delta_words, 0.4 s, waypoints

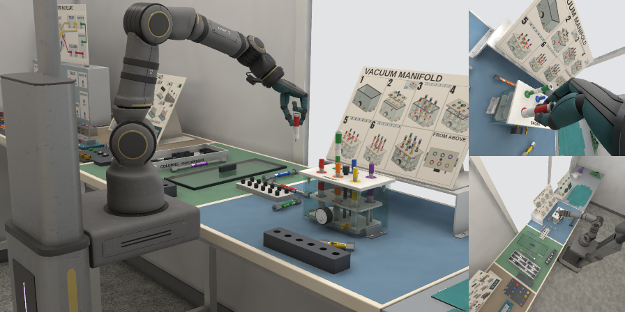R 160 293 1620, 10 97 -23, 99 -6 15, 4, tips 13 28 104, 13 50 105, 6 38 53. Base. Camera 553, 0 23 97, 100 0 0

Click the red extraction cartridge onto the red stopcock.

R right 64 down 19 near 36 tipright 1 close 4t501513496i502488496m500500500
